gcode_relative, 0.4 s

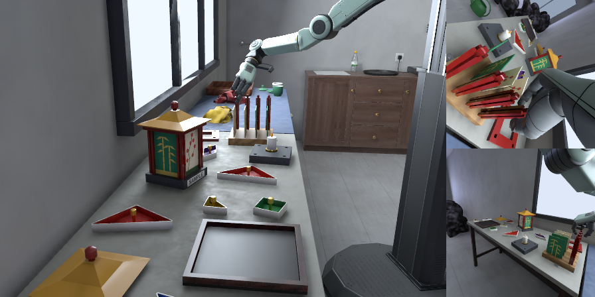R 625 -386 173, 43 -11 -90, 26 97 0, 17, tips 19 31 149, 20 81 150, 8 53 90, -13 48 80. Base. Camera 943 1405 515, -13 -94 -30, -99 14 0

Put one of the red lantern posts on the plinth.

G91 G1 X0.1 Y0.5 Z-1.2 A0.0 B0.0 C0.0 S3.1
M100 (thumb) 0.1 7.4 0.0
M100 (index) 1.2 -8.4 0.1
